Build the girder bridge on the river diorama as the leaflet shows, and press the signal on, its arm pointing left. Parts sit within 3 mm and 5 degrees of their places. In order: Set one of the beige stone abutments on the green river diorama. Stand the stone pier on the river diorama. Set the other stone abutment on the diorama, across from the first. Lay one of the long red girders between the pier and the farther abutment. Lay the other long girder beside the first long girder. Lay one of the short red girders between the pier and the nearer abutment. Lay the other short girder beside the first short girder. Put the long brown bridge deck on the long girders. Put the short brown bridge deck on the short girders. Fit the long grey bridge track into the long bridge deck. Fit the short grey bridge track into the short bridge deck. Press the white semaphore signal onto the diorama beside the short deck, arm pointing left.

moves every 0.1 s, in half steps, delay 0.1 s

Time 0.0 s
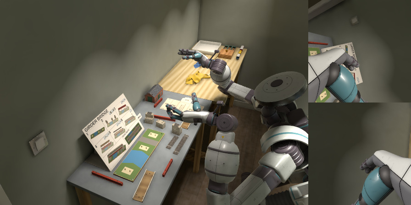C533 R545653632401484493492507599119t521486652i530630654m506630655e642741676 L530664503465490593590468531119t521513652i530370654m506370654e567755399

hold
R500496500e488510492 L500496500
R502488500e467528474 L502488500e496496513
R502476500e450534458 L502474500e494490521
R500466500e446528449 L502464500e494482525
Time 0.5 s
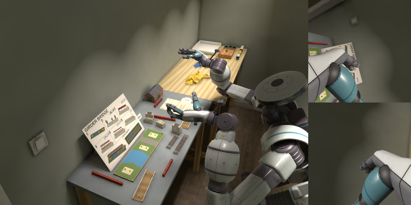C533 R545651632401485493492507599119t521486652i530630654m506630655e639743674 L531662503465490593590468531119t521513652i530370654m506370654e567755400

R500454500e445514445 L502454500e496470523
R502446498e443504441 L502446500e496462523
R502438498e440494438 L500438500500500502500e492454524
R500446498e453488445 L500444500e495456519
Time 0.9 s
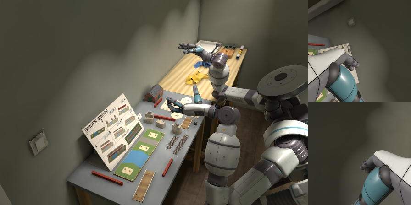C533 R546641632401485493492507599119t521486652i530630654m506630655e628746663 L531652503465490593590468530119t521513652i530370654m506370654e566749405

R498450500e463484454 L500450500e497458515
R500456500e475482462 L500456500e500464512
R500454500500500502500e475478462 L500454500e500462512
R500454500e477478462 L500454498e500462512
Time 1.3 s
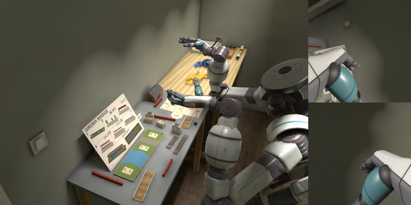C533 R546630632401484493492507599119t521486652i530630654m506630655e620742653 L531641503465490593590468530119t521513652i530370654m506370654e565740408

R500454498e474476460 L500454500e498460513
R500456498e477474462 L500456500e500462512
R500456500e479472461 L502456500e500462512
R500456500e479472461 L502454500e502462512
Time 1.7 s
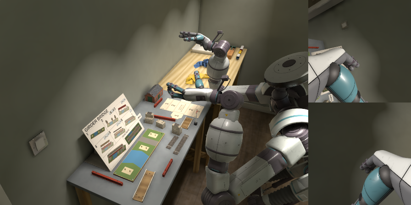C533 R546622632402484493492507599119t521486652i530630654m506630655e615737645 L531633503465490593590469530119t521513652i530370654m506370654e565732411

R500456500e480470459 L500454500e502460512
R500458500e482472458 L500458500e504464511
R500458498e482470457 L500458500e504464511
R500454500e479468451 L500456500e504462513
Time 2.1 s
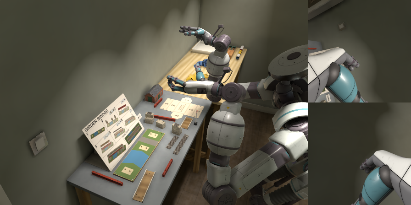C533 R546612631402484493492507599119t521486652i530630654m506630655e611731637 L531623502465490593590469530119t521513652i530370654m506370654e566724413

R500458500e480470447 L500456500e507464515
R498460498e481474438 L500458500e509466517
R498468500e486478433 L498468500e513474516
R494478499500500498500e487486429 L496476501e517484515
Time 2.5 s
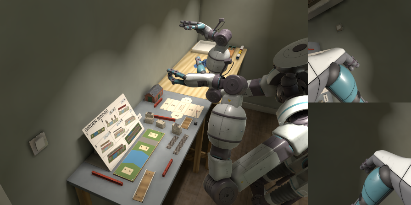C533 R546603632402483493492507599119t521486652i530630654m506630655e607725627 L531614503465490593590469530119t521513652i530370654m506370654e567717416

R494494501e483498430 L494492501500500498500e511496518
R494502499e482504446 L496500501e503504516
L496506503
hold
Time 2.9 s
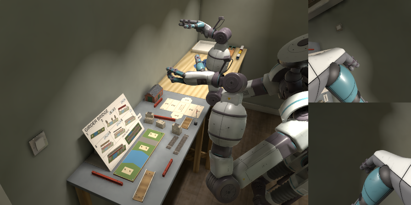C533 R545602632401485493491507599119t521486652i530630654m506630655e604724614 L531613503465490593590468530119t521514652i530370654m506370654e570716419

L502494502
hold
R502498500t500501500i500499500m500499500
R495508497t500504501i500496501m500495500e507506507
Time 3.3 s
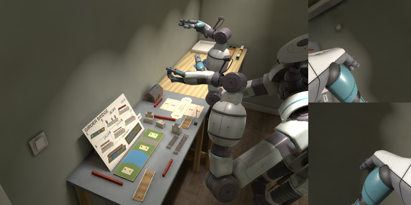C533 R545602632401484493492507599119t521486652i530630654m506630655e603724613 L531613503465490593590468530119t521514652i530370654m506370654e569716420

R491520496t500508501i500492501m500492500e519516515
R484536493503500495500t500510501i500490501m500490500e525524516
R482544491508502486500t500511500i500490500m500489500e525522514
R482544489515502471500t500511500i500490500m500489500e516496530
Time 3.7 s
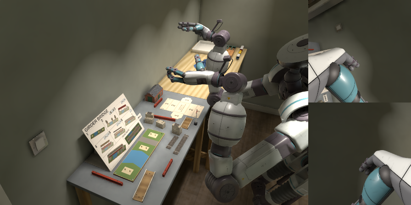C533 R542607631401487493492506600104t522496653i530619655m506621654e606728615 L530613503465490593590468530119t521514652i530370654m506370654e569716420

R481536487522502453500t500511500i500490500m500489500e505460550
R482528489524502443500t500511500i500489500m500489500e493432562
R484522491523502439500t500511500i500489500m500489500
R491516494518500454500t500511500i500490500m500489500
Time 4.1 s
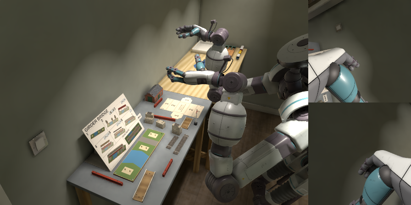C533 R538616628402519496495493600077t522509653i530606655m506607654e608722623 L530613503465490593590468530119t521514652i530370654m506370654e569716420

R495506497509498472500t500504500i500498500m500499500
R498504498505498483500t501519498i500488499m500494499
R498500498504500487500t500499500i500498500m500498500
R498502498504500489500t499500500i500498500m500496500
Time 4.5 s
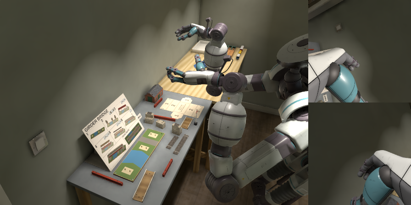C533 R538619628407538498493488599061t522519653i530599655m506601654e606713629 L530613503465490593590468530119t521514652i530370654m506370654e569716420

R496502499504500489500
R496504499504500489500t500499500
R495502497504498489500e491486496
R497496496506498489500e460502438
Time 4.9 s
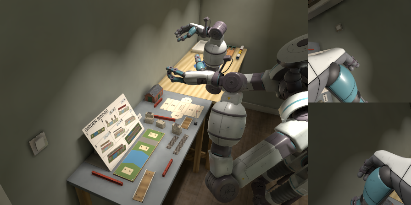C533 R537620628411546500492485599057t521519653i530597655m506597654e606709631 L530613503465490593590468530119t521514652i530370654m506370654e569716420

R497498494506498489500e430514372
R492510491505500481500e424512351
R486518490509500472500e431494356
R487514494512500467500e441476364
